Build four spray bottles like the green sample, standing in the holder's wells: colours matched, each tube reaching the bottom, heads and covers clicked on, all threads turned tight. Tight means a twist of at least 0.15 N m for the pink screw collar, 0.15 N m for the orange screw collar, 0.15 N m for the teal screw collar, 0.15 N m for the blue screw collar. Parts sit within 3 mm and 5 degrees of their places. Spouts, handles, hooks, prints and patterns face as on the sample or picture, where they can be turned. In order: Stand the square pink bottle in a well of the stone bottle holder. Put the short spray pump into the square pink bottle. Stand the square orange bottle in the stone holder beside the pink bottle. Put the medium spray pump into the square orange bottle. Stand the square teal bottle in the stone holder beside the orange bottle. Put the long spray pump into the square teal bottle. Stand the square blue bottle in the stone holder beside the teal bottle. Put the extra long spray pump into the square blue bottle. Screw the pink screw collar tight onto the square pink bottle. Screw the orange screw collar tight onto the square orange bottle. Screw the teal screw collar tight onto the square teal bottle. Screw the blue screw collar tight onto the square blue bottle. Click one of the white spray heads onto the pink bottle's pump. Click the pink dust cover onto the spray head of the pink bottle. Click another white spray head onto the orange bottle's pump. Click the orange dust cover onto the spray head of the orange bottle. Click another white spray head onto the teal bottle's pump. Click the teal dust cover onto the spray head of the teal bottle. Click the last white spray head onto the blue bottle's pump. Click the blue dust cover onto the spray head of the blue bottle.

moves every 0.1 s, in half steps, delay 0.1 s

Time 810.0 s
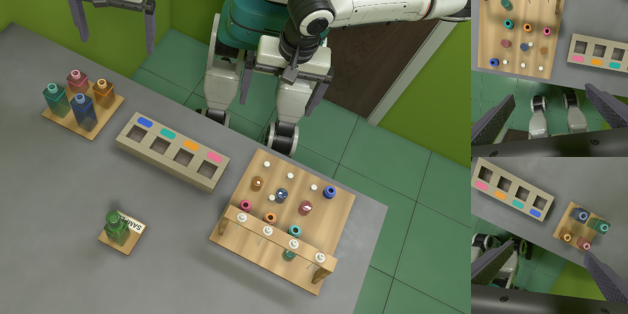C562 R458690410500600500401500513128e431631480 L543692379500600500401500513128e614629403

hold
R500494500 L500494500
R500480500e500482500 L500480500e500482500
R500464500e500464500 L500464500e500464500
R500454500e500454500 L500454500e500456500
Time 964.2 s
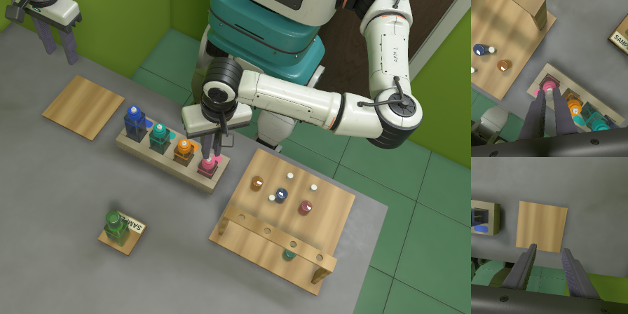C562 R424709415500600500410500544047e412656487 L511719364500600500405500469015e585654351

hold
hold
hold
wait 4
L500510500
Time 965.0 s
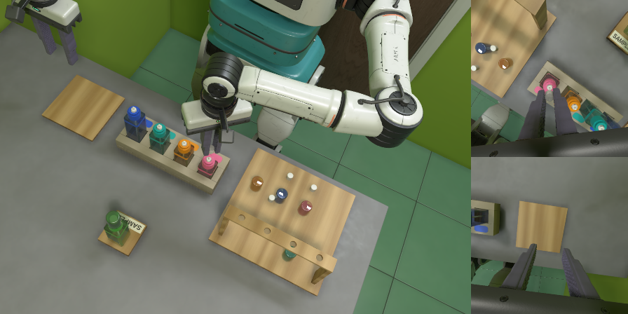C562 R424709415500600500410500544047e412656487 L511718365500600500405500469015e585654351

L500520500
L500528498
L500532500
L500530500
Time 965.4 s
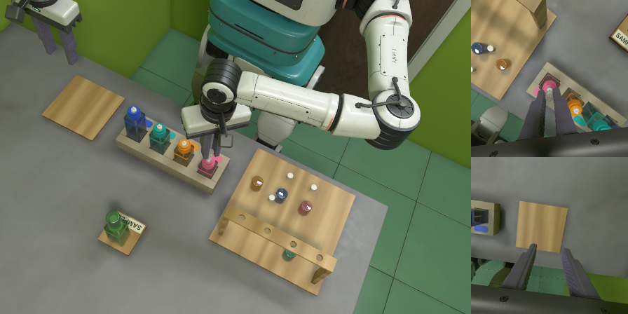C562 R424709415500600500410500544047e412656487 L511724364500600500405500469015e585656351

L500522500
L500516500
L498512500
L500510500
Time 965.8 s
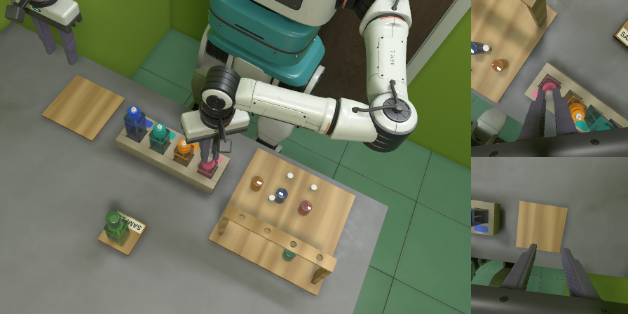C562 R424709415500600500410500544047e412656487 L511727365500600500405500469015e585658351

hold
hold
L500512500
L500516500
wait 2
L500506500
L500500498
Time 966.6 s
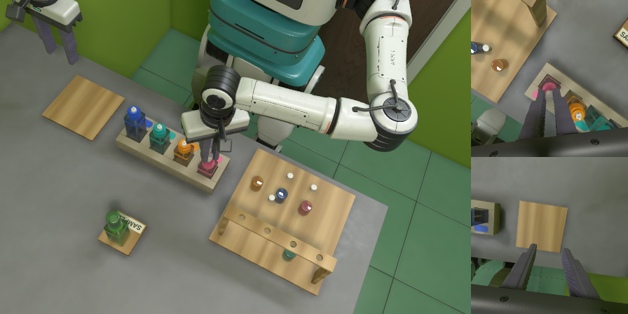C562 R424709415500600500410500544047e412656487 L511727365500600500405500469015e585658351

L501498492
L504496488
L506498487
L504498486
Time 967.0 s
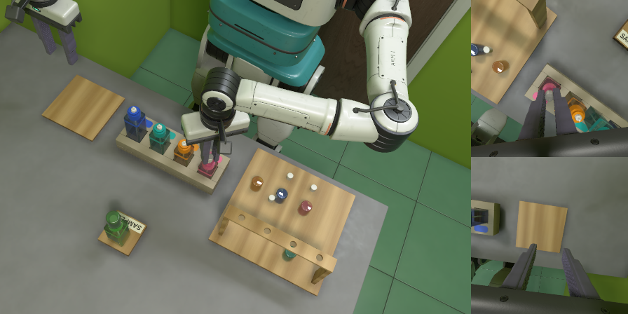C562 R424709415500600500410500544047e412656487 L511727363500600500405500469015e585658351

L501494490
L501488496
L499482504
L497476510
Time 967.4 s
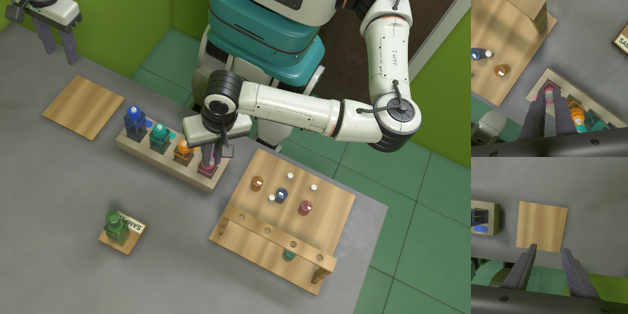C562 R424709415500600500410500544047e412656487 L512725361500600500405500469015e586657351

L496474514
L496476514
L497482510
L497490506
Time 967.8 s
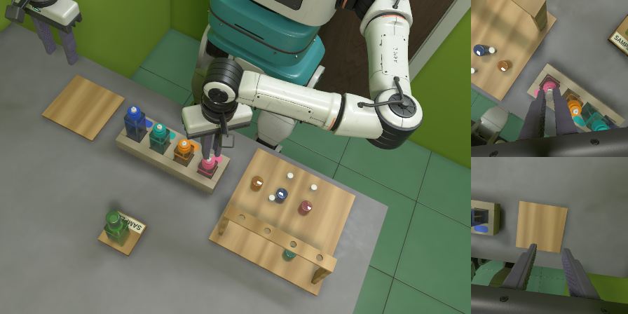C562 R424709415500600500410500544047e412656487 L511719364500600500405500469015e585654351

L500496502
L500498500
hold
hold
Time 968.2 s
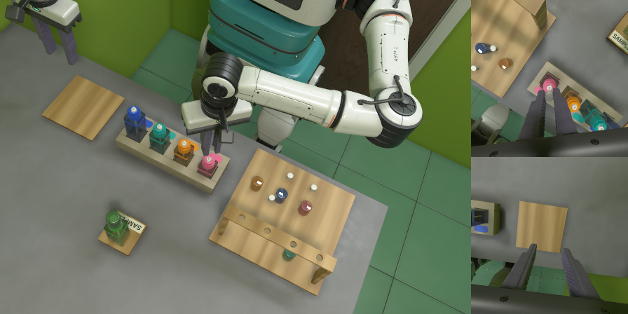C562 R424709415500600500410500544047e412656487 L511718365500600500405500469015e585654351

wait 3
L500510502
L500522502
L500530502
L500532502
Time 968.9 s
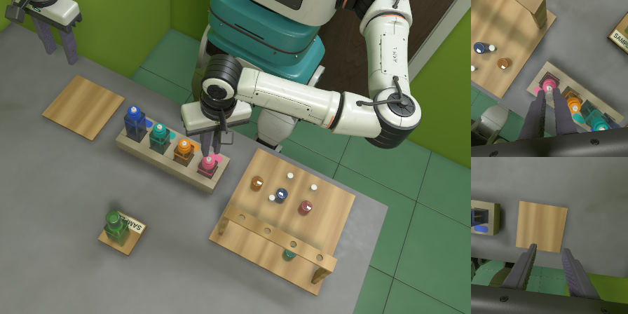C562 R424709415500600500410500544047e412656487 L511721365500600500405500469015e584656351

L500528500
L500522500
L500516500
L500512500
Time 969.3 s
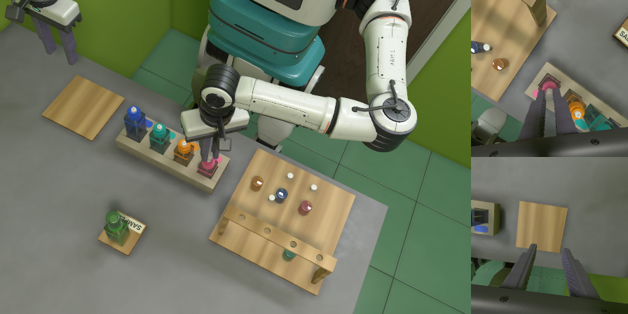C562 R424709415500600500410500544047e412656487 L511727365500600500405500469015e584658351

hold
hold
L500516498
L500524498
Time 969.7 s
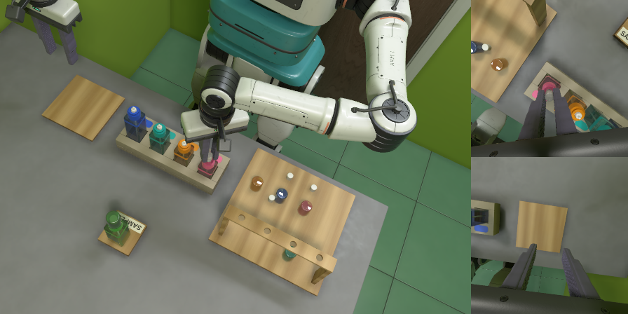C562 R424709415500600500410500544047e412656487 L511727365500600500405500469015e584658351

L500528500
L500532500
L500526500
L500524500e500504500
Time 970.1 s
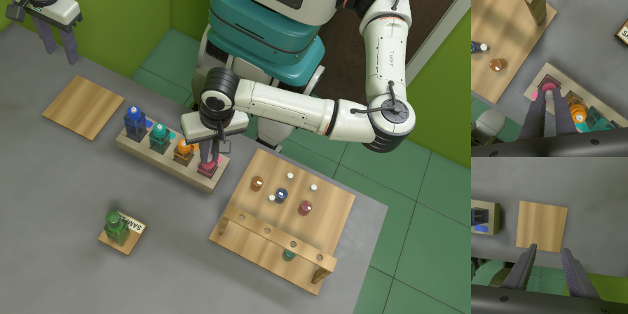C562 R425709415500600500410500544047e412656487 L511729365500600499405500469015e584659351

L500512498
L500502500
L500500500
hold
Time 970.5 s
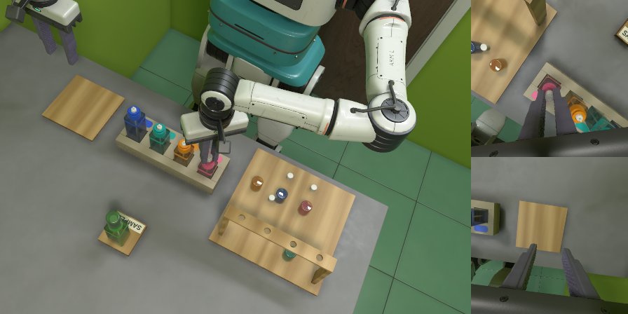C562 R424709415500600500410500544047e412656487 L511729365500600500405500469015e584658351

hold
hold
L500500500500500500510
hold
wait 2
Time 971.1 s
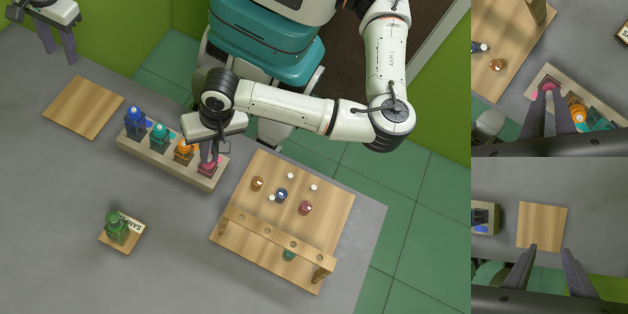C562 R424709415500600500410500544047e412656487 L511729365500600500405500469015e584658351

hold
hold
L500498500
L502488498
L506476497
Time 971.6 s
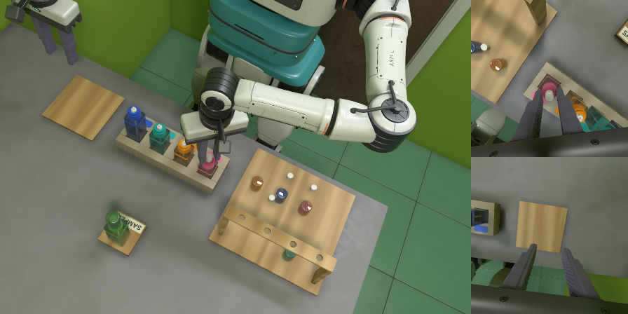C562 R424709415500600500410500544047e412656487 L511728365500600500405500469025e585658351

L525468491
L547470484
L570486477
L585504471
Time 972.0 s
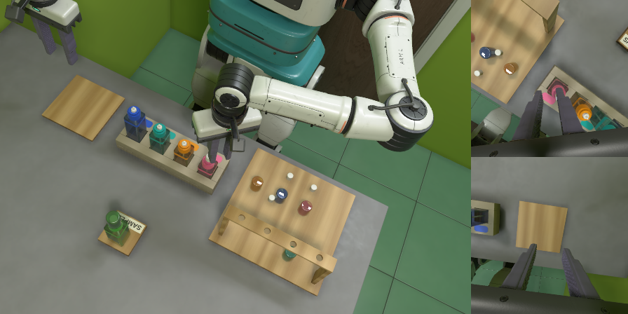C562 R424709415500600500410500544047e412656487 L520722361500600499405500469025e595655351

L591520468
L591528468
L591530470
L589530472500500500516
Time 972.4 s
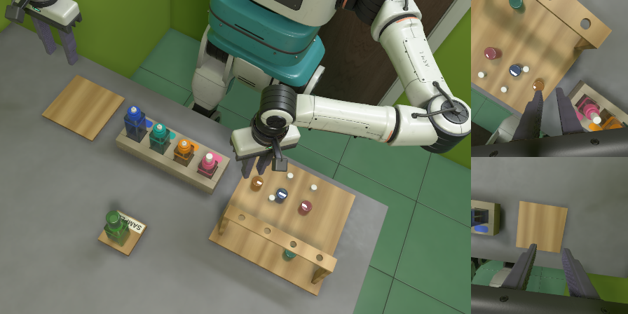C562 R424709415500600500410500544047e412656487 L541728354500600500405500469025e616658353

L589530470
L589530470e576500535
L585528471
L578526472
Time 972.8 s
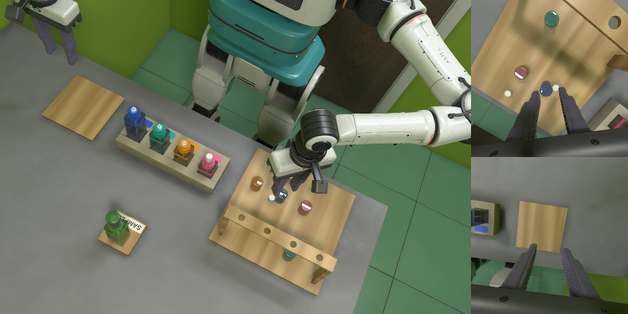C562 R424709415500600500410500544047e412656487 L558733348499600500405499469041e630659359

L565528479
L547528482
L528522490
L513516496
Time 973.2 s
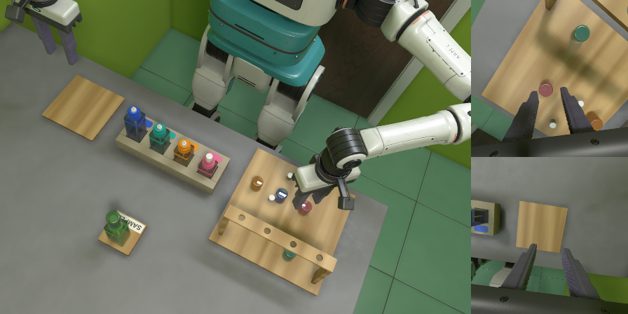C562 R424709415500600500410500544047e412656487 L570739344499600500405499469041e641661366

L504510499
hold
L500500500
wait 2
L500508500
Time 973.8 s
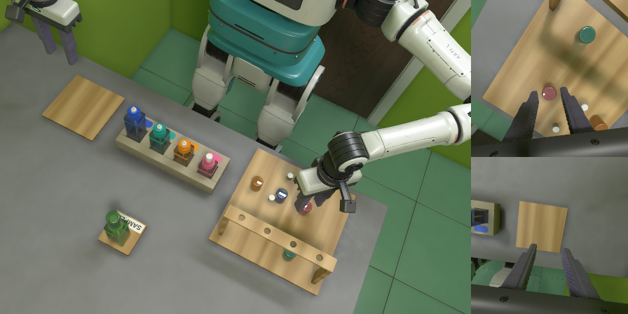C562 R424709415500600500410500544047e412656487 L571741344500600500405500469041e642661367

L500518500
L500526500
L500530500
L500526500
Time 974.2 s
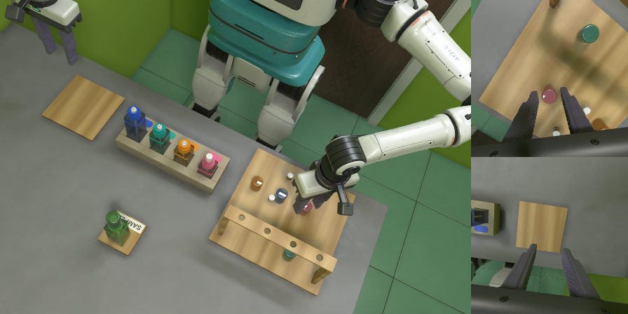C562 R424709415500600500410500544047e412656487 L571746344500600500405500469041e641663366

L498516500
L500508500
hold
hold
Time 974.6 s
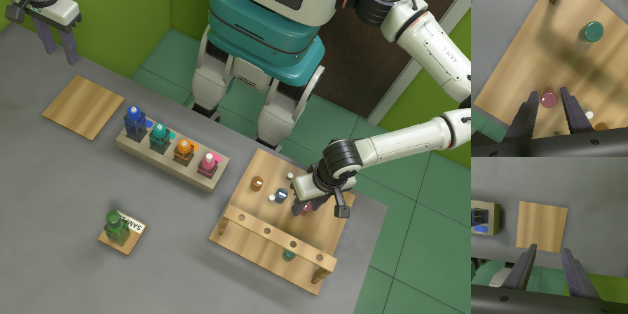C562 R424709415500600500410500544047e412656487 L571748344500600500405500469041e641663366

L500500500500500500479
hold
hold
hold
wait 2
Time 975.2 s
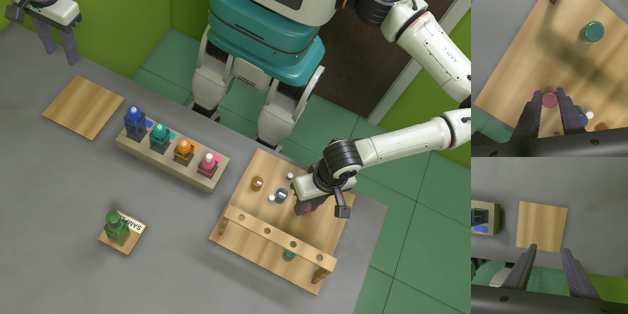C562 R424709415500600500410500544047e412656487 L571748344500600500405500469027e641663366

L500498500
L500486500500500500491
L496470501
L483448506
L468434512
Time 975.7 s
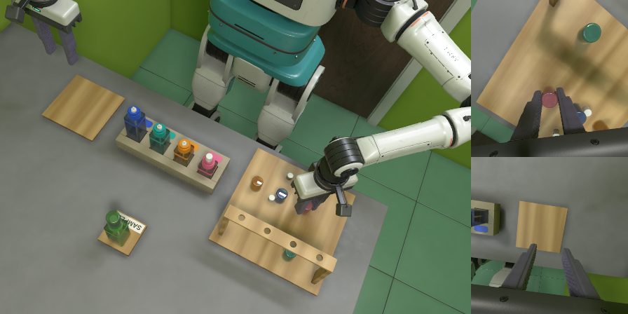C562 R424709415500600500410500544047e412656487 L571745344500600500405500469027e641662366

L443436518
L422446526e439482459
L411454530
L409458532
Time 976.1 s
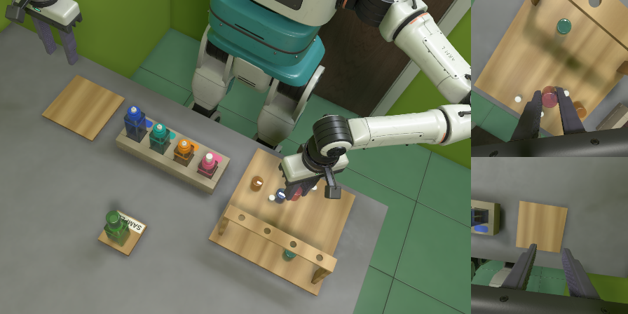C562 R424709415500600500410500544047e412656487 L559732348500600499405500469027e633659361

L409460532
L409460530
L409458530
L409458530e409474484
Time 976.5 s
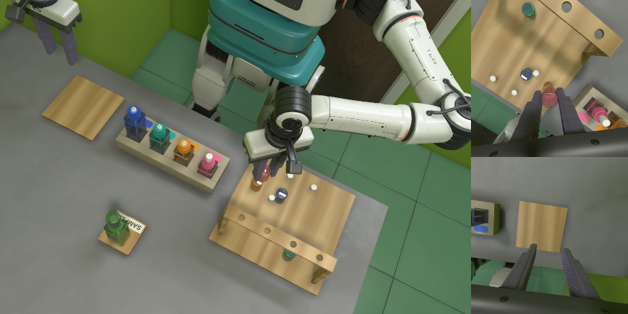C562 R424709415500600500410500544047e412656487 L537721356500600500405500469027e609655352

L413460530
L417462529
L428472524
L443482518
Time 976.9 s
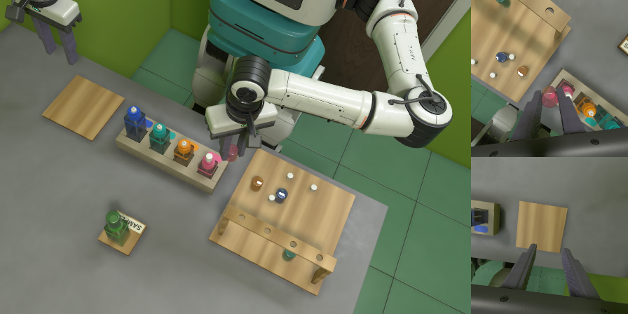C562 R424709415500600500410500544047e412656487 L518713362500600500405500469027e590650351

L462496511
L479506505
L492508503
hold
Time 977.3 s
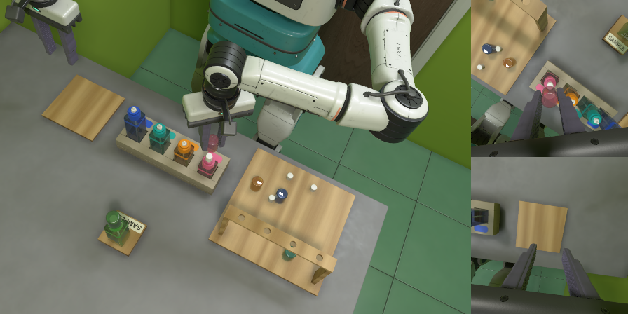C562 R424709415500600500410500544047e412656487 L511712365500600500405500469027e585650351

hold
hold
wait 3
L502518500
L502540500
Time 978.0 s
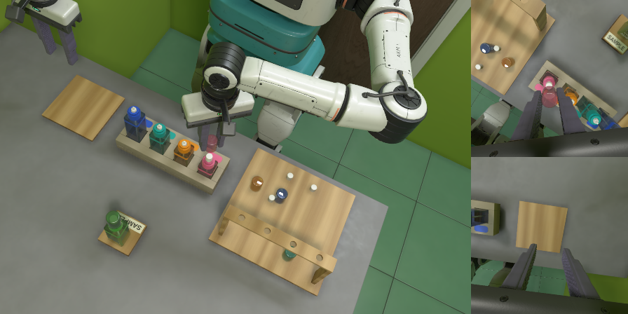C562 R424709415500600500410500544047e412656487 L511713365500600500405500469027e585651351

L500552498
L498554500
L500546500
L500534500
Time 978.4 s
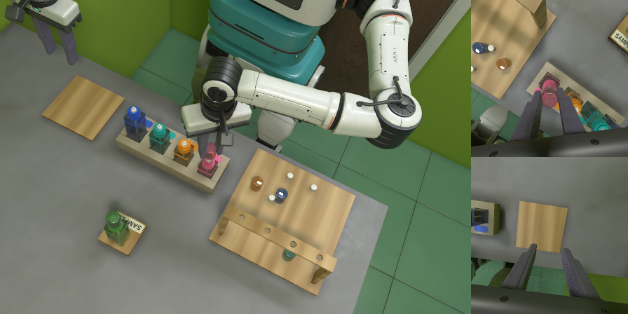C562 R424709415500600500410500544047e412656487 L511724365500600500405500469027e585657351

L500522500
L500516500
L500508500
hold
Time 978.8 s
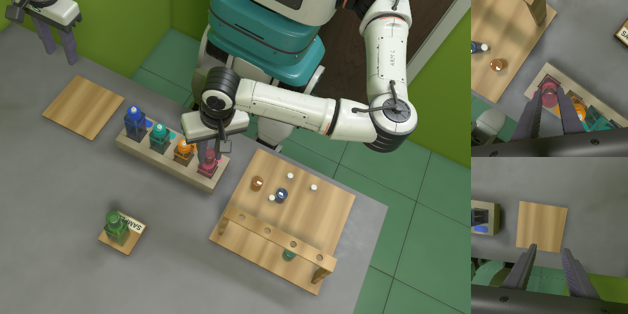C562 R424709415500600500410500544047e412656487 L511728365500600500405500469027e585658351

L500500500
hold
L500502500
L500508500
L500516500
L500524500
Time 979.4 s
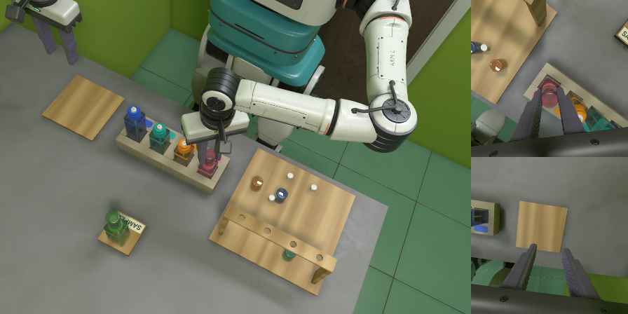C562 R424709415500600500410500544047e412656487 L511729365500600499405500469027e585658351

L500528500
L500530500
L500528500
L500514500
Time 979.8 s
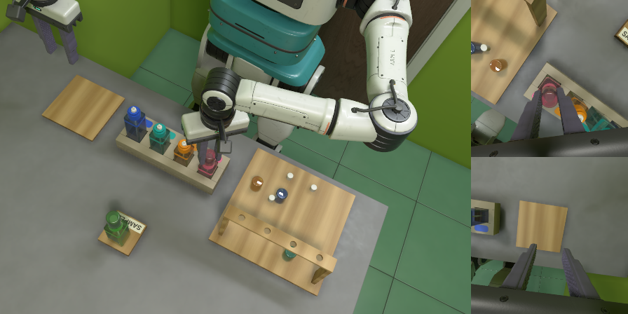C562 R425709415500600500410500544047e412656487 L511729365500600499405499469027e585659351

L500504500
L500500500
hold
hold
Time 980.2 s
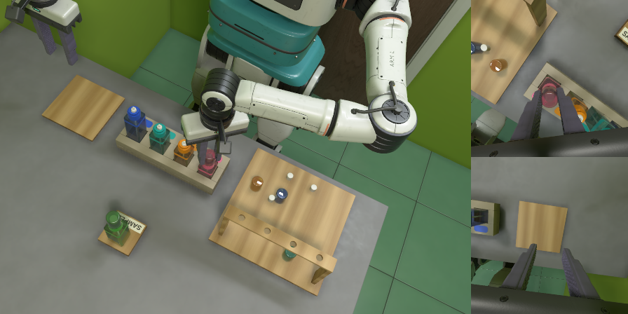C562 R424709415500600500410500544047e412656487 L511729365500600500405500469027e585659351

hold
L500500500500500500510
hold
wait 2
L500498500
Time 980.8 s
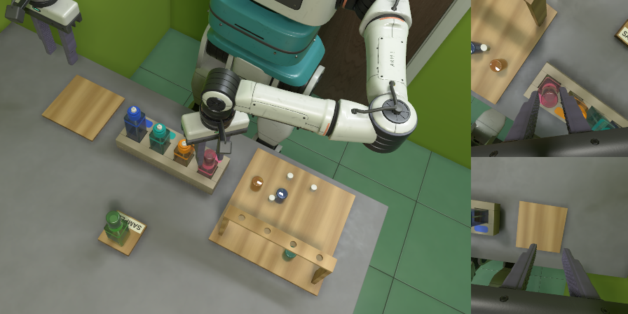C562 R424709415500600500410500544047e412656487 L511729365500600500405500469037e585659351

L500486500
L504472499
L516462498500502500500
L529458498500506500500
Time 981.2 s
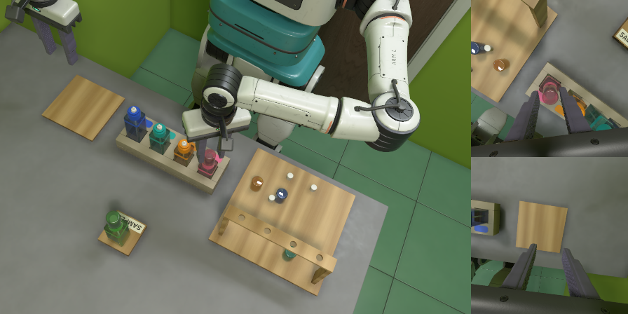C562 R424709415500600500410500544047e412656487 L512724364500600499405499469037e587656351

L545470496500516500500
L557488496500526500500e555490499
L565504495502532498500e564498501
L568514493502534498500e564504505
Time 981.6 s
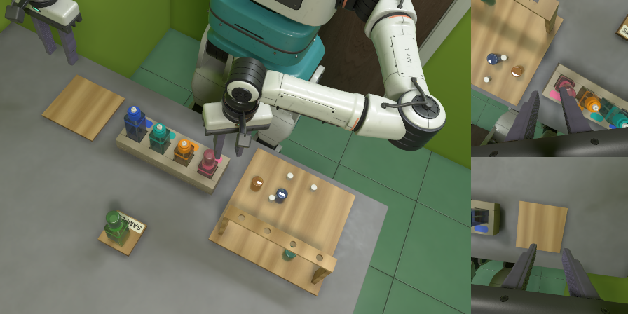C562 R424709415500600500410500544047e412655487 L524720363500600500401500486037e599654351

L567522495500534500500
L565526495500534500491
L566526493500536498500
L565528495500536498500
